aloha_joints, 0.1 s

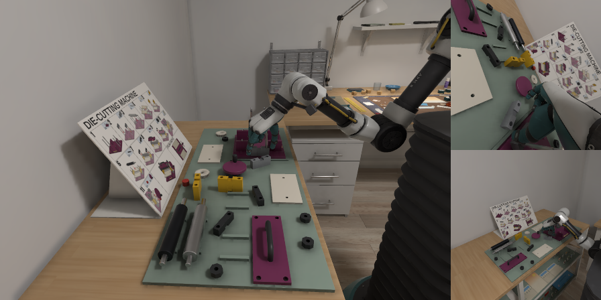R joints 23 4 105 6 -87 -22, 538 -256 75, 7 -20 -98, 94 34 0, 51, tips 15 2 125, 15 92 126, 6 44 74, -10 40 66, -22 39 60. Torso joints 347. Base. Camera 711 512 455, -7 -90 -44, -99 10 -4
[0.397, 0.074, 1.832, 0.113, -1.519, -0.384, 0.53, 0.015, 0.002, 0.125, 0.015, 0.092, 0.126, 0.006, 0.044, 0.074, -0.010, 0.040, 0.066, -0.022, 0.039, 0.060, 0.347, 0.000, 0.000, 0.000]

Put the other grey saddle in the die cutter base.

[0.374, 0.069, 1.809, 0.109, -1.472, -0.388, 0.54, 0.015, 0.001, 0.125, 0.015, 0.092, 0.126, 0.006, 0.044, 0.075, -0.010, 0.040, 0.066, -0.021, 0.039, 0.060, 0.347, 0.000, 0.000, 0.000]
